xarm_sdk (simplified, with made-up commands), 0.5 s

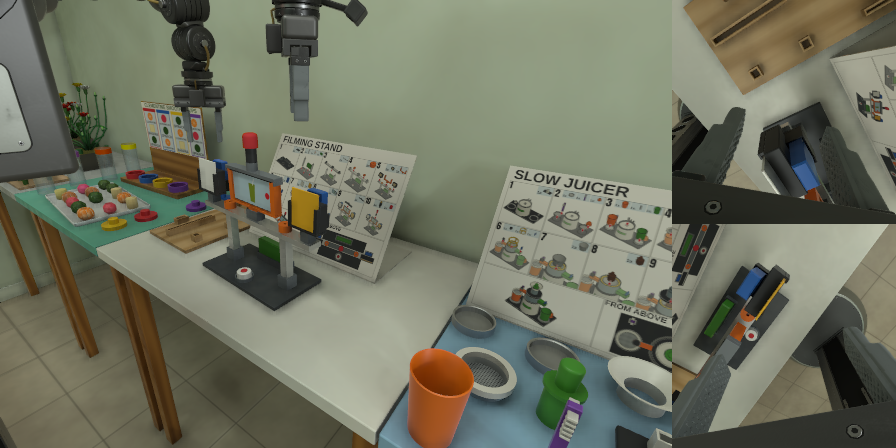R 432 -116 391, 0 1 -100, -51 -86 -1, 89. L 430 298 286, 0 1 -100, 86 -51 -1, 60. Base. Camera 109 -587 448, 60 69 -41, 76 -64 2
right.set_servo_cartesian([432.1, -115.9, 391.2, -179.6, 0.2, -30.6])
right.set_gripper_position(691)
left.set_servo_cartesian([430.2, 298.1, 286.4, -179.7, -0.5, 59.3])
left.set_gripper_position(461)
base.move(0.0, 0.0, 0.0)

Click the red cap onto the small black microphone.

right.set_servo_cartesian([432.3, -145.5, 366.4, -180.0, 0.1, -30.7])
left.set_servo_cartesian([430.2, 298.2, 286.5, -179.7, -0.5, 59.3])
